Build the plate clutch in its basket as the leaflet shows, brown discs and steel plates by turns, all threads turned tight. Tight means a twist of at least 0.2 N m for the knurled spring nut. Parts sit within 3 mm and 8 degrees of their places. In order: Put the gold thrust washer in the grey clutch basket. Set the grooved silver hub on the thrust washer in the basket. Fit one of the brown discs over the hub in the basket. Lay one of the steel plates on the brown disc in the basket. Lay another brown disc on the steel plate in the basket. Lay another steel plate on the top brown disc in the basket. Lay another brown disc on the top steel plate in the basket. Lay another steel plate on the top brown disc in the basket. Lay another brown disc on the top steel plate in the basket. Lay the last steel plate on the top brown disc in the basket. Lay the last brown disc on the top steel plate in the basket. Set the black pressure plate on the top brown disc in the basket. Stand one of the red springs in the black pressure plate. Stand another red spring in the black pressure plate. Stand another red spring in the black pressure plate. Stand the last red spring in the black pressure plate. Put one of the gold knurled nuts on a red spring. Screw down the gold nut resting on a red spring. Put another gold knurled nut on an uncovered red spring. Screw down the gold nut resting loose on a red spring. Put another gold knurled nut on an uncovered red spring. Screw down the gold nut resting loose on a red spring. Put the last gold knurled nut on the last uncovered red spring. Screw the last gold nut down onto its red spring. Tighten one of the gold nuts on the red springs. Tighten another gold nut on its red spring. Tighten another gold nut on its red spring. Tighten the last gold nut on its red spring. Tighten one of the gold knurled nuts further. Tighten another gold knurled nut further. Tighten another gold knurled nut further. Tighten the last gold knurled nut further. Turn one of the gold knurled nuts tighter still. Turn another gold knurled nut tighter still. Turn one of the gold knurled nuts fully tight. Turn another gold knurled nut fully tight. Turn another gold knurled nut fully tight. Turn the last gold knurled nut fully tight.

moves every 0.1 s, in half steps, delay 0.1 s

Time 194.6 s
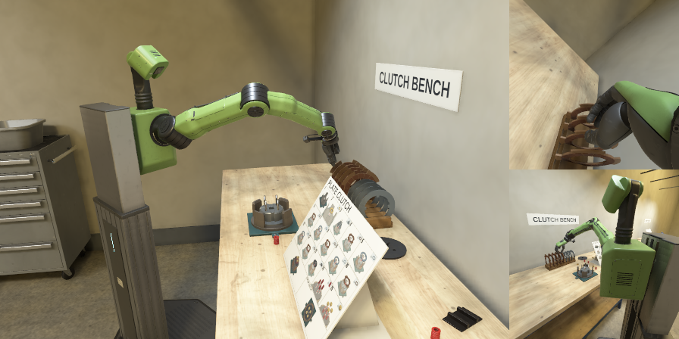C519 R573616606528596507510490599013t515533624i524561625m506561625r490541566e500543551

B500500551
B500500535
R500500496 B500500515
R502502496
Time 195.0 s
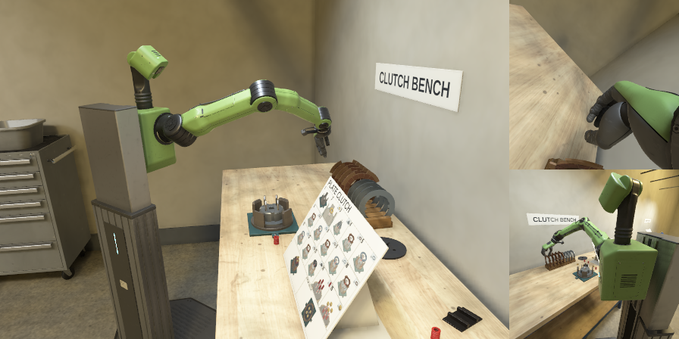C519 R569616635527596511495490599013t515533624i524561625m506561625r490541566e506543569

hold
hold
hold
hold
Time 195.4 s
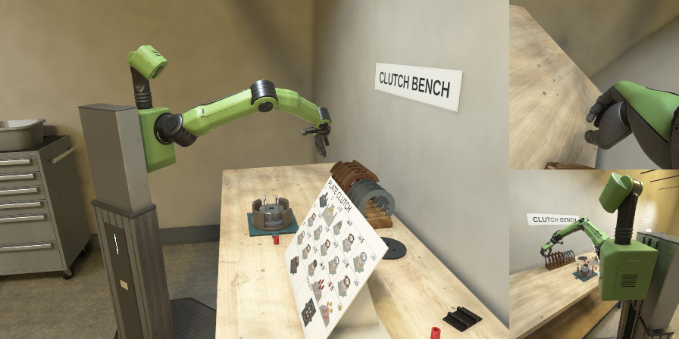C519 R570616635527596511495490599013t515533624i524561625m506561625r490541566e506543569

R510500483498494498500
R521500464495486494500
R528504455493484489500
R528510461495486486500
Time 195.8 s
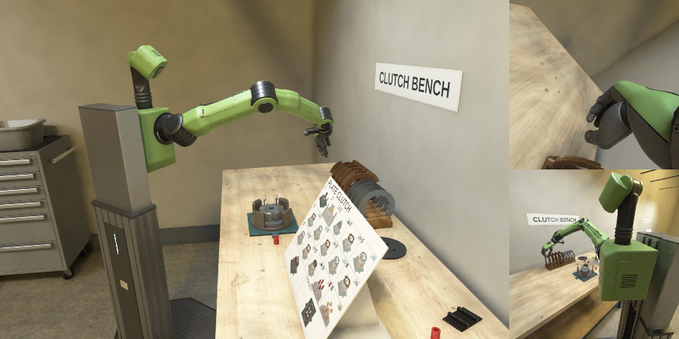C519 R572616631528595511490492599013t515533624i524561625m506561625r490541566e506544569

R524520476496494484500
R519526490496500482500
R514526501498504482500
R510522503498504484500
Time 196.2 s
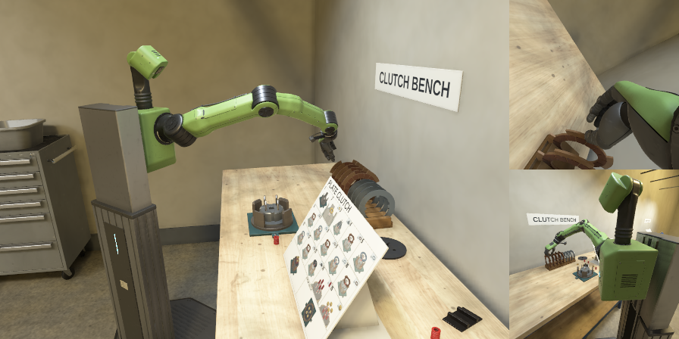C519 R577619626538592510484496599013t515533624i524561625m506561625r490541566e507547567

R506512501
hold
hold
hold
R504506502499502494500
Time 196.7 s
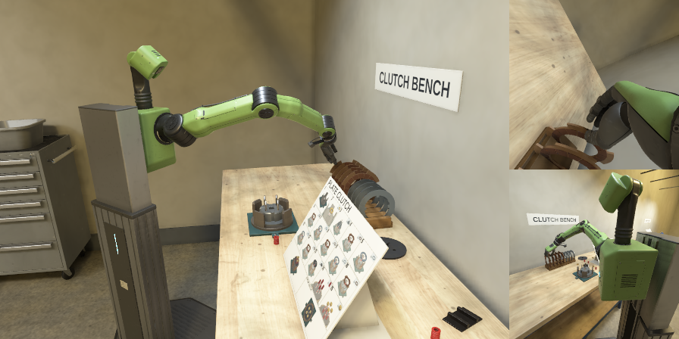C519 R579622626544589508485498599013t515533624i524561625m506561625r490541566e507548566

R506512503497504490500
R506516501497504490500
R506516501497504488500
R506516501497504488500
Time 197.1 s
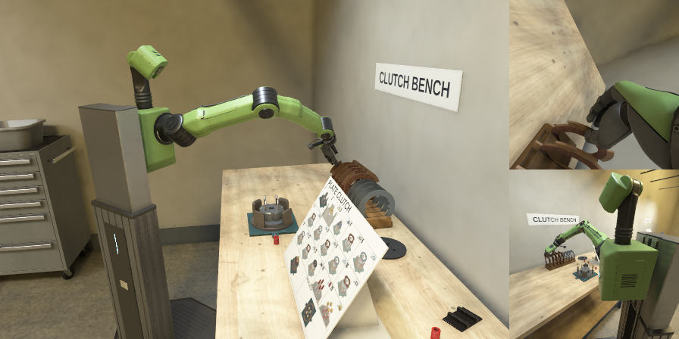C519 R580624626549587506487500599013t515533624i524561625m506561625r490541566e507548567

R506514501497504490500
R504508500497502494500
R500502500500500496500
hold
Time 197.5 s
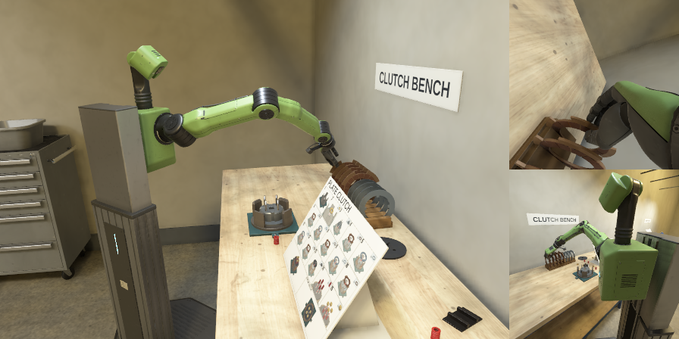C519 R582627626555584503490503599013t515533624i524561625m506561625r490541566e507549567

Rt500503500i500497500m500496500
Rt500504500i500496500
Ri500496500m500496500
Rt500503500i500495500m500495500
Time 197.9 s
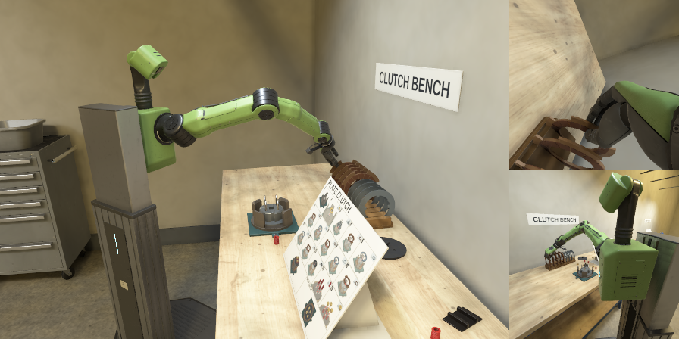C519 R582627626556583504490503599008t515535624i524558625m506558625r490541566e507549566

Rt500503500i500495500
Rt500503500i500495500m500495500
Rt500503499i500499499m500499499
Rt501511496i499496498m499496497r500500498
